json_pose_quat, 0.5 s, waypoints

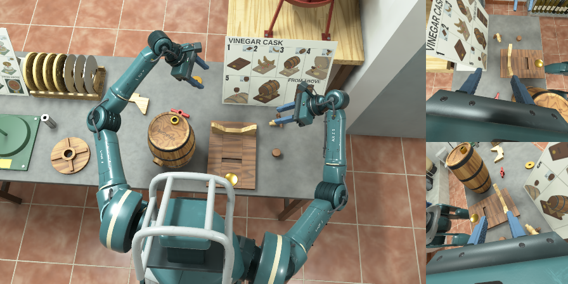R 555 -135 240, -17 73 -67, 98 7 -18, 43. L 580 156 313, 12 -57 -81, -99 -7 -10, 64. Base. Camera -23 -76 1377, 34 11 -93, 31 -95 0
{"right": {"position": [0.555, -0.135, 0.240], "rotation": [0.349, -0.648, -0.642, -0.213], "gripper": 0.043}, "left": {"position": [0.580, 0.156, 0.313], "rotation": [0.173, 0.687, -0.658, 0.256], "gripper": 0.064}, "base": [0.000, 0.000, 0.000]}

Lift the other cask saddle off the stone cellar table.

{"right": {"position": [0.483, -0.173, 0.322], "rotation": [0.478, -0.761, -0.424, -0.113]}, "left": {"position": [0.616, 0.205, 0.289], "rotation": [0.113, 0.870, -0.451, 0.163]}}
